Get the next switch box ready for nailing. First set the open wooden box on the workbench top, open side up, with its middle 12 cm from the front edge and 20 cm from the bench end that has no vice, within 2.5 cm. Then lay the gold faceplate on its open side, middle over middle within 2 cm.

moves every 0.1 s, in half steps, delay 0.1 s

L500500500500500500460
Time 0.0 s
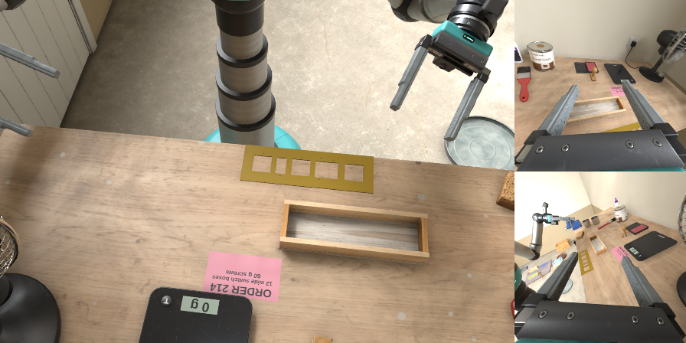C558 R422642367591528470459543420080e382651446 L556649363452532418413467538080e576675461

R494500501500502500500 L501508496503500497460
R484500503500504500500 L505518487509498494460
R479500505500506500500 L509530477516496488467
R475500506500508500500 L510542471523496483500
R471500506500508500500 L514550468526494480500
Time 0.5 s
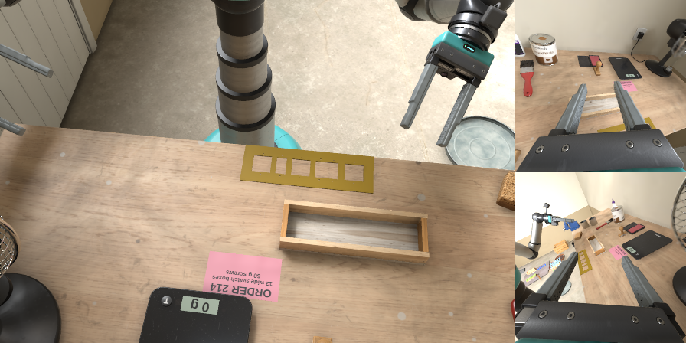C558 R418642368589528465456543421080e381651449 L558655359457545422410471533040e581671458

R467500509500508500500 L516552470526494480500
R465500510500510500500 L514552470526494480500
R468500511500510500500 L514554470528494479500
R468500511500510500500 L516554472528494479500
R466500512500510500500 L517554474526494480500
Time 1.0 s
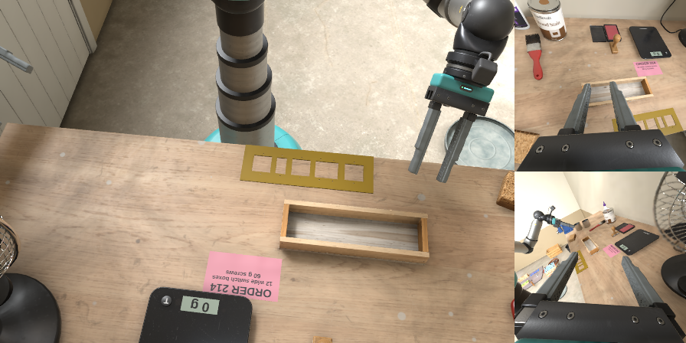C558 R409642371586528458450543425080e379650454 L561669351470569434405480523034e588663450

R466500512500510500500 L515554476526494478500
R468500513500510500500 L514556479526492478500e503476446
R470502513500508500500 L514556481526492480500
R472500512500508500500 L513554483527494482500
R476500511500508500500 L512548487519496486500
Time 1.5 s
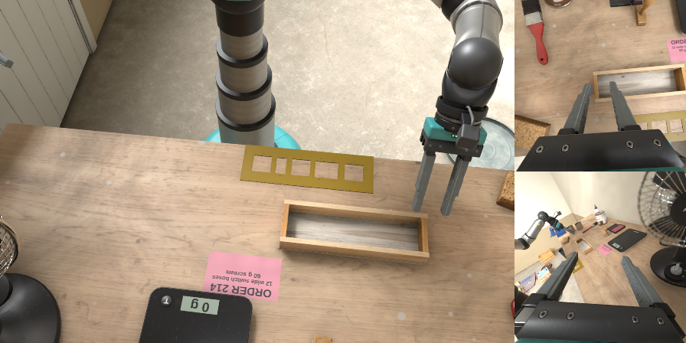C558 R401642374582528451443543430080e377649461 L565684345489587453401495514034e591655436

R480500511500506500500 L506544489510498492500
R485500507500504500500 L503530493
L501512496
L500504500500500500500
hold
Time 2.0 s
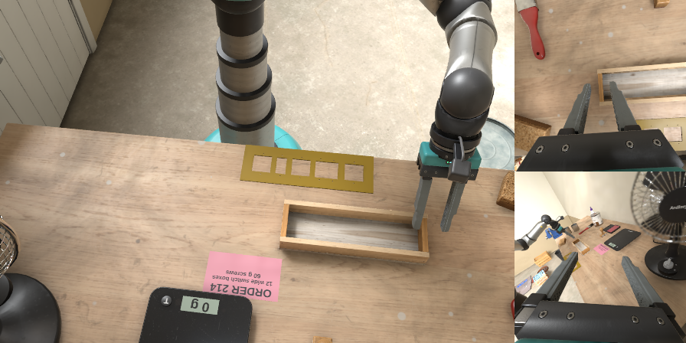C558 R397642376580528447440543433080e377649464 L566692343495591459401500512034e588655430

R500500500
L500508502
L502526508
L503538505500502500500
L502544498
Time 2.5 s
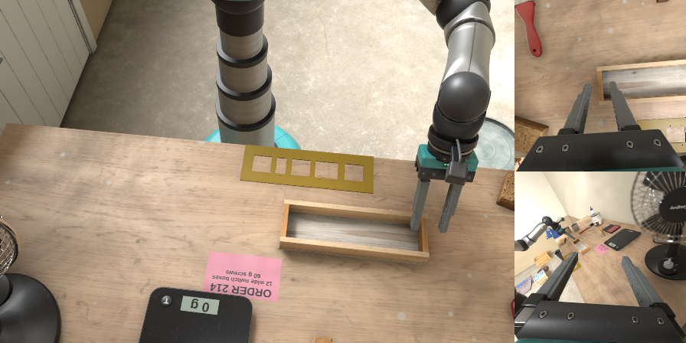C558 R397642376580528447440543433080e377649464 L566697344494591459401500513034e588656432

L500540492
L499532494502500500500
L499518496
hold
hold
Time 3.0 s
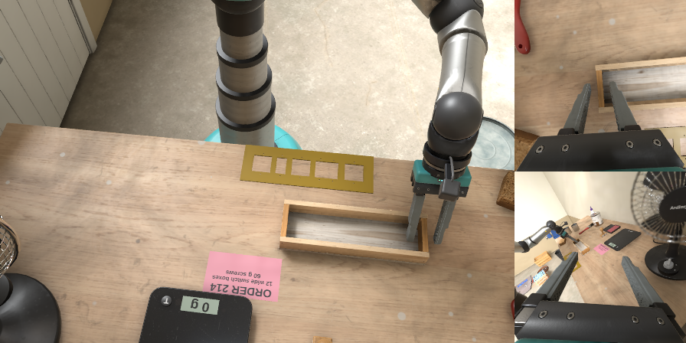C558 R397642376580528447440543433080e377649464 L566704342494591460401500513034e586659431

L500500500500500500466
hold
hold
hold
hold
hold
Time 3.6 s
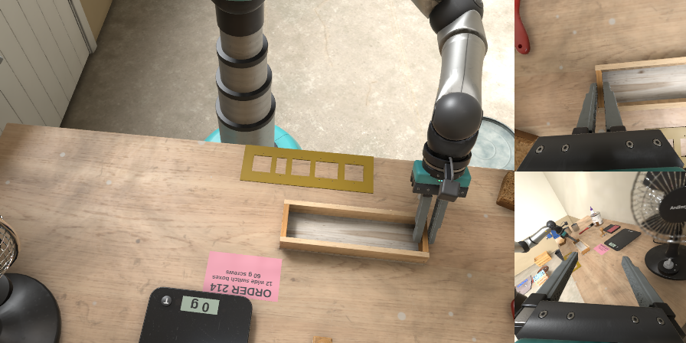C558 R397642376580528447440543433080e377649464 L566704342494591460401500513010e586659431

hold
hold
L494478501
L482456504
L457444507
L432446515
